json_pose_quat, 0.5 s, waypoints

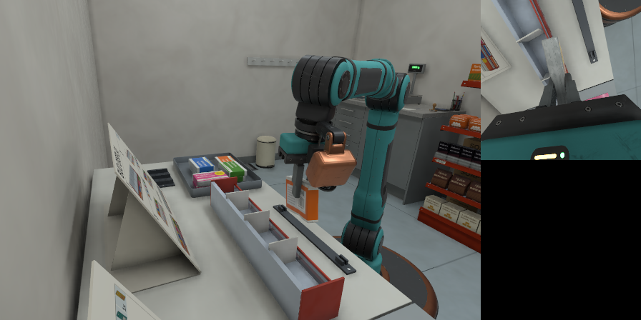R 659 66 200, -4 -7 -100, -84 54 0, 17. Base. Camera 1144 365 455, -67 -67 -33, -72 70 3
{"arm": {"position": [0.659, 0.066, 0.200], "rotation": [0.035, 0.482, -0.875, 0.022], "gripper": 0.017}, "base": [0.000, 0.000, 0.000]}

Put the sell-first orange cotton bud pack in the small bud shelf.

{"arm": {"position": [0.713, 0.142, 0.176], "rotation": [0.116, 0.558, -0.817, 0.082], "gripper": 0.016}, "base": [0.000, 0.001, 0.000]}
